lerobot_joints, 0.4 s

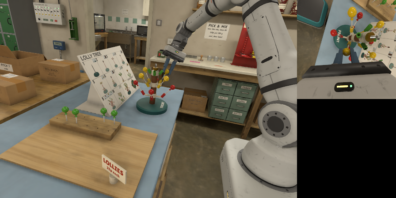R joints 53 32 86 24 73 0, 461 -390 191, 22 36 -90, 85 38 36, 23. Torso joints 527. Base. Camera 322 466 421, 23 -88 -42, -95 -29 8
{"j1.pos": 53.3, "j2.pos": 32.1, "j3.pos": 86.3, "j4.pos": 24.3, "j5.pos": 73.3, "j6.pos": 0.4, "grip.pos": 21, "t1.pos": 526.6, "forward.pos": 0.0, "left.pos": 0.0, "turn_left.pos": 0.0}

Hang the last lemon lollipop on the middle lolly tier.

{"j1.pos": 53.3, "j2.pos": 32.0, "j3.pos": 86.4, "j4.pos": 24.3, "j5.pos": 73.2, "j6.pos": 0.4, "grip.pos": 33, "t1.pos": 526.6, "forward.pos": 0.2, "left.pos": 0.0, "turn_left.pos": 0.0}
